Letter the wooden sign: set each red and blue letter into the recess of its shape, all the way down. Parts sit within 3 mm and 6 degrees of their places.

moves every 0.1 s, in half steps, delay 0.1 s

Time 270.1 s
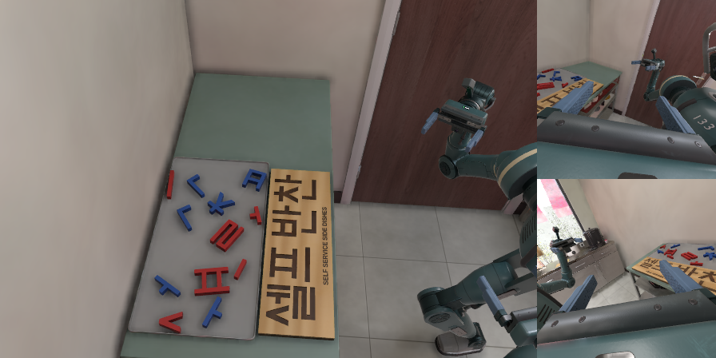C549 R619713467436507423424508564110e662783511 L620702362480507598598500520110e656766292

hold
R500496500 L500496500
R500486500e500486500 L500486500e500486500
R500474500e501474498 L500474500e502472501
R500460500e501460498 L500460500e500460500
R500450500e497450505 L500450500e498452499
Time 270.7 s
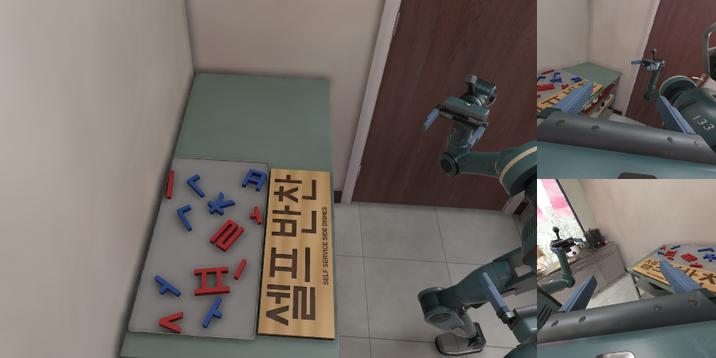C549 R619707467436507423424508564110e662778511 L620697362480507598598500520110e655761292

R500444500e496444509 L500444500e494446499
R500450500e497450505 L500450500e496452498
R500456500e500458500 L500458500e500458500
R500458500e501460498 L500460500e502460501
R500458500e501458498 L500458500e502458501
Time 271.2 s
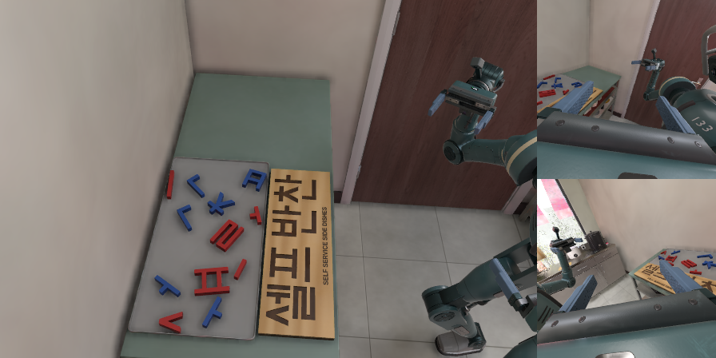C549 R619694467436507423424508564110e661765512 L620684362480507598598500520110e655748292

R500456500e500456500 L500456500e500456500
R500458500e500458500 L500456500e500456500
R500460500e501460498 L500460500e500460500
R500462500e501462498 L500460500e502460501
R500460500e501460498 L500460500e502460501
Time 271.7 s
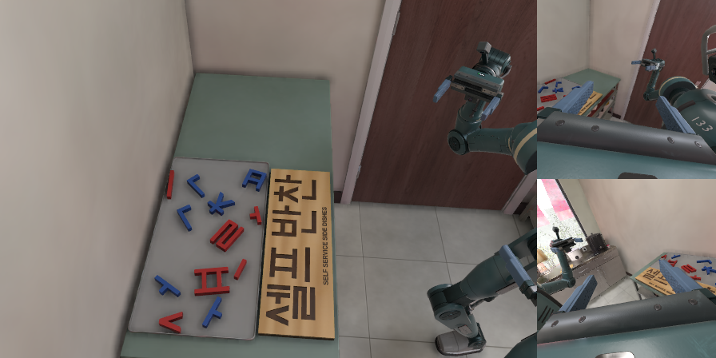C549 R619683467436507423424508564110e661754512 L620672362480507598598500520110e655737292

R500460500e501460498 L500460500e502460501
R500464500e503464495 L500466500e504464500
R500476500e502476490 L500476500e506474501
Re502490492
R500498500
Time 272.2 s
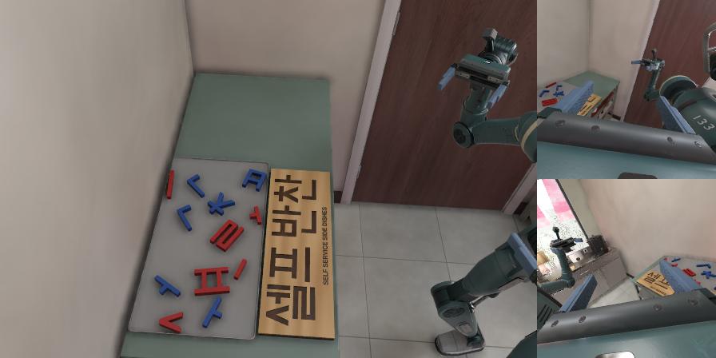C549 R619676467436507423424508564110e662747510 L620665362480507598598500520110e656729292

hold
hold
hold
hold
B506498503
B516494509
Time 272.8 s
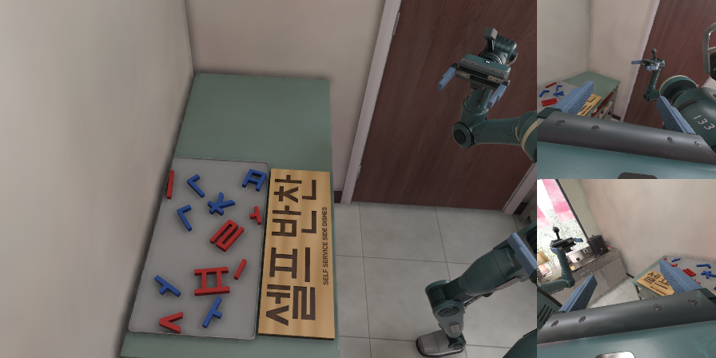C549 R618675466437507423423508564110e661747511 L619665362479507598598500521110e655730292

B528489516
B539485522
L497500501 B548482527
B555479531
B560478534
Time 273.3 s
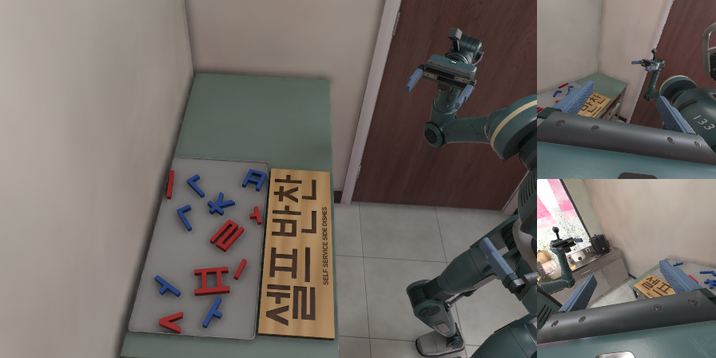C549 R587676463444507417418508556110e630747511 L599665359470507595595500530110e643730292

B563477536
B562477536
B560478534
B556480532
B549482528
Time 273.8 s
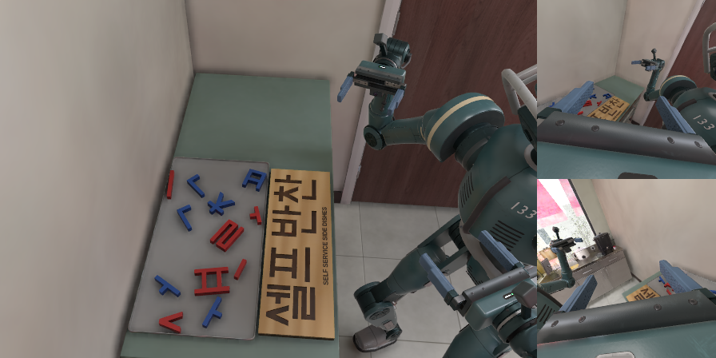C549 R550676455454507412412508547110e583746507 L574665353460508591591500540110e624729291

B541485524
B530488517
B519492511
B508497505
hold
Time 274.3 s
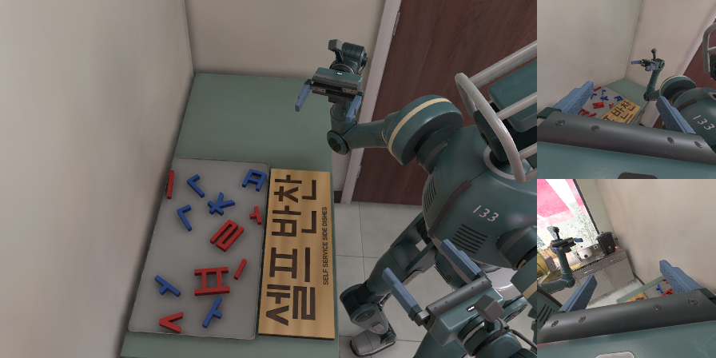C549 R532676449459507409409508541110e562746503 L561665349455508589589500546110e615729290

hold
hold
hold
hold
hold
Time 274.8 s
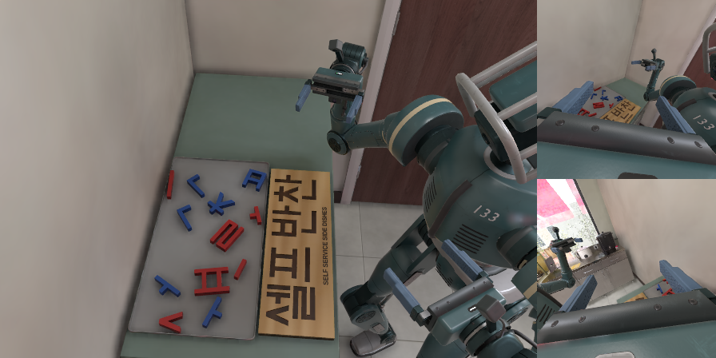C549 R533676449459507409409508542110e563747503 L562665349455507589589500546110e615730290

R487506500501502498474
R470512499504504497500
R443524495505508494500
R419536493507514490500
R404548488510516489500
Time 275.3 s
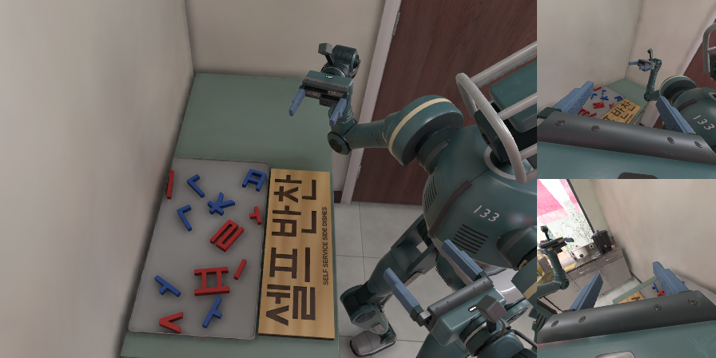C549 R520682448453514413413511548084e564747503 L562665349455507589589500546110e615729290

R400554481510516489500
R399560474510518487500
R402564469510518487500
R407568462510518487500
R412570458510518489500
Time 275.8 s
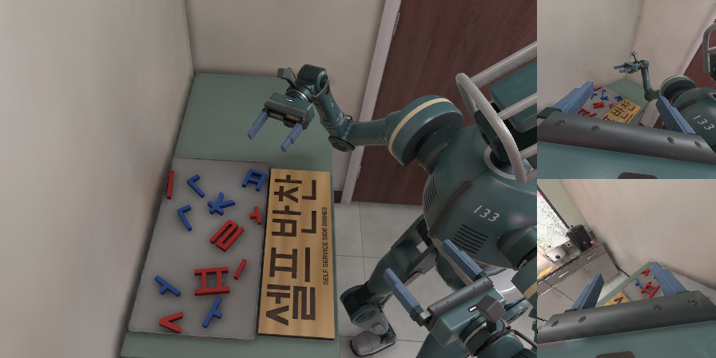C549 R495699440443528422423515562084e563745505 L562665349455507589589500546110e615729290

R420572455510518489500
R426574451510518487500e473498483
R435574451510518487500e470502475
R442574450510516489500e471506468
R448574451510516489500e473510463
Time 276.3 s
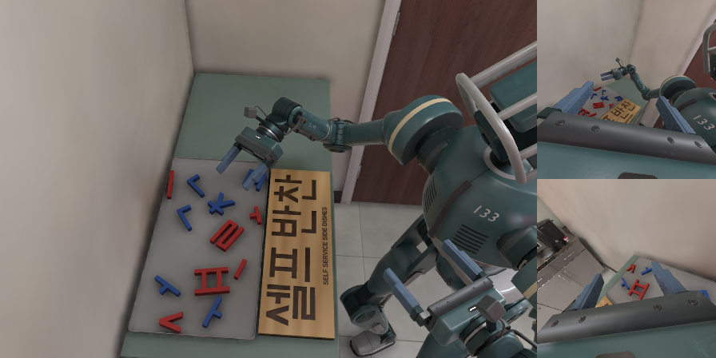C549 R479716428437539433433516573084e557745500 L562665349455507589589500546110e615730290

R454572452510518487500e474512457
R462570453510518487500e477514451
R468568456510516489500e479516450
R472568460510516489500
R476566462510518487500
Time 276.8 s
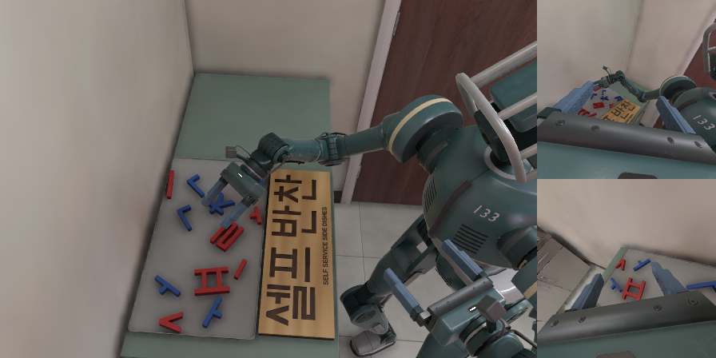C549 R469735417433552447446515583084e551749488 L562665349455507589589500546110e615730290

R481564465510518487500
R484562468510516487500
R489560472510516487500
R490556475510516489500
R494554475510516489500
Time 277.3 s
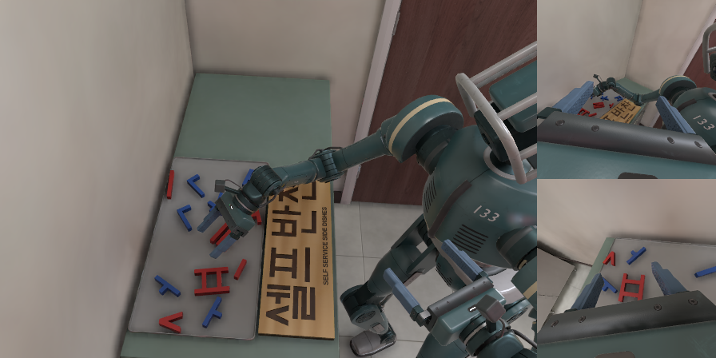C549 R465751408432564463461512592084e548752476 L562665349455507589589500546110e615729290

R497554479510516487500e491502467
R498552481510516487500e483490481
R499550484510516487500e471478495
R501550485510516487500e467470500
R502548487510516487500e469470496
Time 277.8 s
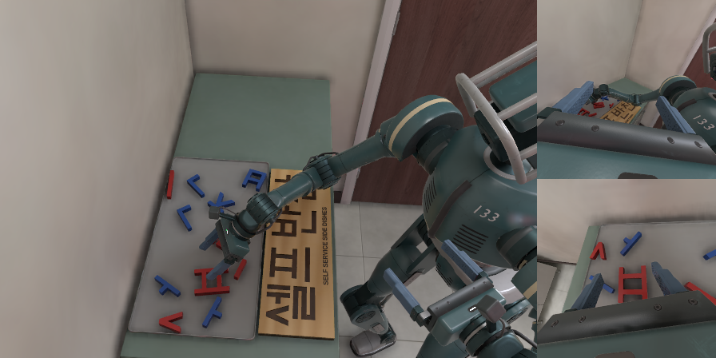C549 R464765403436574480476506597084e543748471 L562665349455507589589500546110e615730290

R505542489508516488500e474476490
R506538492508514488500e479482483
R505530494507512490500e484488482
R504524495505510494500e490492484
R504514495504506495500e493492492
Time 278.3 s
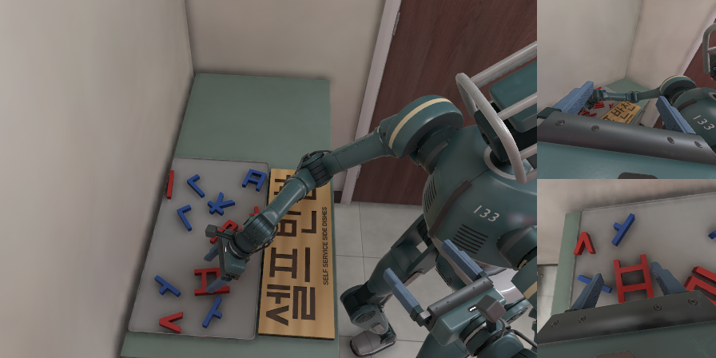C549 R466775401441580493490501599084e538744467 L562665349455507589589500546110e615730290

R504506497e492490498
R501502498
hold
hold
R500500500
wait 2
R499502502
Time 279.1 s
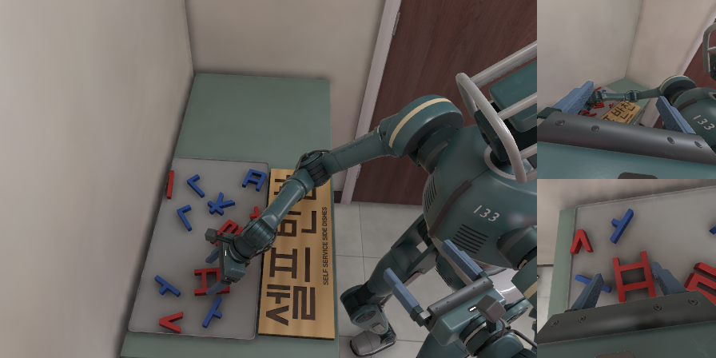C549 R466775401442581494490500599084e537743467 L562665349455507589589500546110e615729290

R500506504e495492511
R498512508e493490514
R498514508e493490514
R499518506e498494510
R499520506e498494510
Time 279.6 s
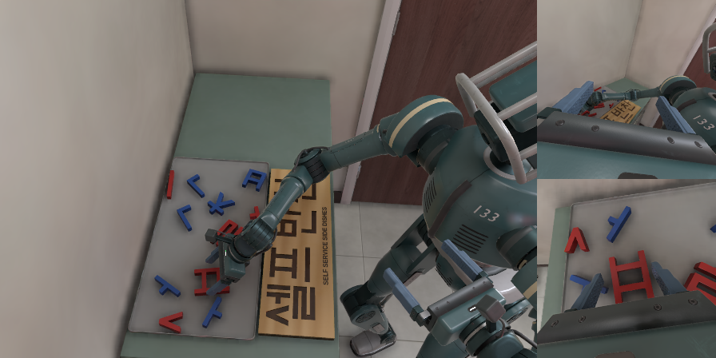C549 R466779403441581494490500600084e536741470 L562665349455507589589500546110e615729290

R499522502e497494505
R500520500e496494503
R500514500e494492504
R499508502e494492504
R499502502500502500500e496496503
